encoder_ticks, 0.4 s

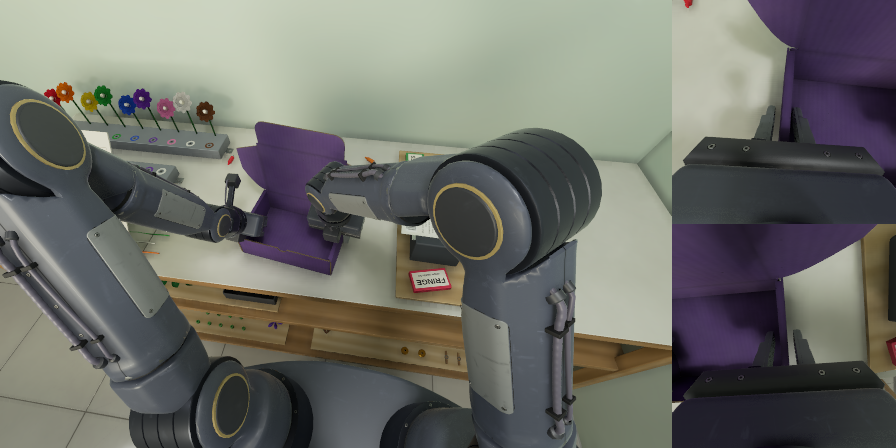R joints -52 49 -14 94 -21 43 62, 445 76 813, 24 -3 -97, -11 -99 0, 26. L joints 7 23 -14 126 -28 -12 -2, 474 294 784, 63 -6 -78, -10 -99 0, 24. Torso joints 398. Base. Camera 42 13 1403, 59 10 -80, 17 -98 0
1462,2607,1885,3118,1806,2542,2749,26,2128,2315,1884,3484,1735,1913,2025,24,398,0,0,2048

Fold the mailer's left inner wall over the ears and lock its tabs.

1473,2585,1902,3100,1820,2587,2721,29,2112,2315,1872,3483,1749,1916,2023,24,397,0,0,2048
